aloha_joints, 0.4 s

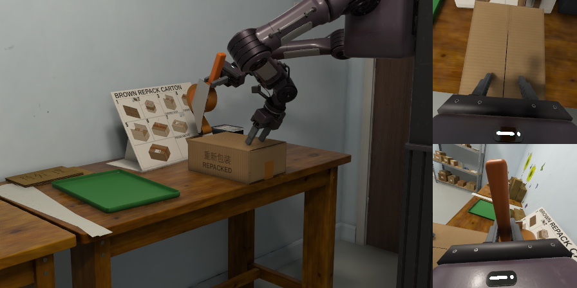R joints 52 25 -53 59 -46 28 7, 648 10 298, 24 94 -24, 91 -13 40, 22. L joints 53 38 -96 110 -35 -60 120, 436 61 125, 53 -8 -84, -15 -99 0, 60. Torso joints 837. Base. Camera -504 1735 520, 54 -82 -21, -84 -55 0
[0.927, 0.671, -1.669, 1.918, -0.614, -1.052, 2.095, 0.55, 0.906, 0.435, -0.924, 1.033, -0.799, 0.490, 0.126, 0.20, 0.837, 0.000, 0.000, 0.000]

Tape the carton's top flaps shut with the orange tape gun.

[0.927, 0.666, -1.685, 1.896, -0.599, -1.037, 2.082, 0.55, 1.001, 0.311, -0.956, 0.839, -0.839, 0.539, 0.187, 0.00, 0.836, 0.000, 0.000, 0.000]
